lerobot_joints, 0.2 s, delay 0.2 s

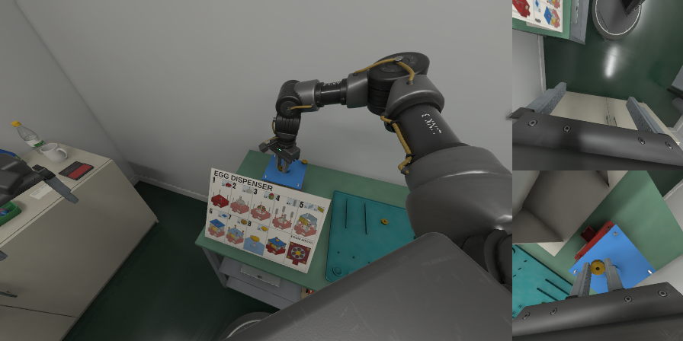R joints 100 36 -117 90 -69 9 -143, 563 -317 224, 0 0 -100, 96 28 0, 25. L joints 139 38 -123 124 -70 31 -145, 431 280 438, 0 0 -100, -71 71 0, 110. Torso joints 898. Base. Camera 125 -30 754, 63 -26 -73, -38 -93 0
{"right_j1.pos": 100.2, "right_j2.pos": 35.8, "right_j3.pos": -117.0, "right_j4.pos": 89.7, "right_j5.pos": -69.1, "right_j6.pos": 8.6, "right_j7.pos": -142.7, "right_grip.pos": 23, "left_j1.pos": 139.0, "left_j2.pos": 38.5, "left_j3.pos": -123.0, "left_j4.pos": 124.3, "left_j5.pos": -69.6, "left_j6.pos": 30.7, "left_j7.pos": -144.7, "left_grip.pos": 100, "t1.pos": 898.2, "forward.pos": 0.0, "left.pos": 0.0, "turn_left.pos": 0.0}

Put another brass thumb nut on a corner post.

{"right_j1.pos": 98.2, "right_j2.pos": 26.7, "right_j3.pos": -117.9, "right_j4.pos": 79.5, "right_j5.pos": -67.2, "right_j6.pos": 11.6, "right_j7.pos": -152.7, "right_grip.pos": 15, "left_j1.pos": 139.1, "left_j2.pos": 38.3, "left_j3.pos": -122.9, "left_j4.pos": 124.3, "left_j5.pos": -69.6, "left_j6.pos": 30.8, "left_j7.pos": -144.5, "left_grip.pos": 100, "t1.pos": 898.3, "forward.pos": 0.0, "left.pos": 0.0, "turn_left.pos": 0.0}
